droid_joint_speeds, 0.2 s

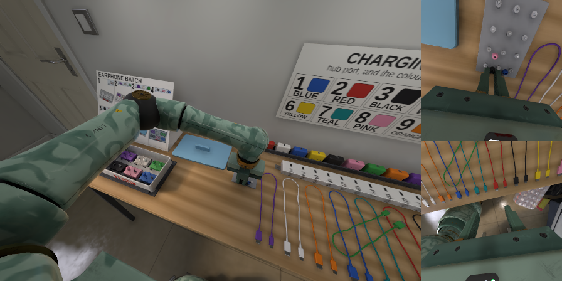R joints 121 108 -94 135 140 -128 74, 304 -439 931, 1 0 -100, 0 -100 0, 56. L joints 100 12 -105 92 111 -88 105, 489 10 779, 0 -1 -100, -1 -100 1, 11. Torso joints 219. Base. Camera 196 27 1255, 67 24 -70, 34 -94 0

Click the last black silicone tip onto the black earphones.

[0.00, 0.00, 0.00, 0.00, 0.00, 0.00, 0.00, 0.49, 0.00, -0.01, 0.00, 0.00, 0.00, 0.00, 0.01, 0.93, 0.000, 0.000, 0.000, 0.00]
